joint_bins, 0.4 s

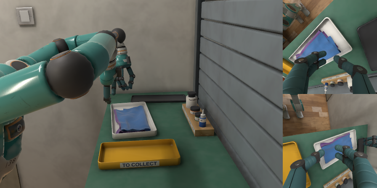R joints 135 45 -76 98 113 -65 1, 452 119 170, -2 48 -88, 14 87 47, 26, tips 0 -22 145, 12 21 147, -12 21 147. L joints 89 98 -46 94 111 -87 -109, 525 390 123, 14 -25 -96, 67 74 -10, 18, tips 0 18 145, 12 -17 147, -12 -17 146. Torso joints 340. Base. Camera 497 -819 477, 7 95 -31, 100 -8 -3

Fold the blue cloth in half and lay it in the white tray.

128 128 128 128 128 128 128 52 128 128 128 128 128 128 128 128 128 135 96 121 79 130 109 157 36 128 128 128 128 128 128 128 128 128 128 128 128 128
